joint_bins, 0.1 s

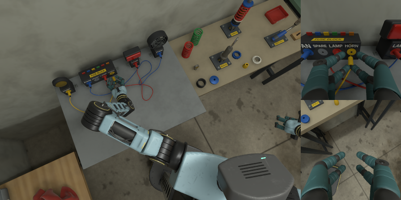R joints -36 91 28 130 72 -59 120, 445 -306 142, 44 12 -89, 26 -96 0, 25, tips 19 -21 131, 19 21 131, -19 21 131, -19 -21 131. L joints -8 106 -59 116 -24 -66 -115, 346 621 66, 65 67 -35, 72 -70 0, 24, tips 19 20 131, 19 -20 131, -19 -9 131, -19 9 132. Torso joints 689. Base. Camera 52 274 1127, 24 10 -97, 37 -93 0

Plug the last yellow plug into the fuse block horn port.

128 128 128 128 128 128 128 58 128 128 128 128 128 128 128 128 128 128 128 128 128 128 128 128 128 128 128 56 128 128 128 128 128 128 128 128 128 128 128 128 128 128 128 128
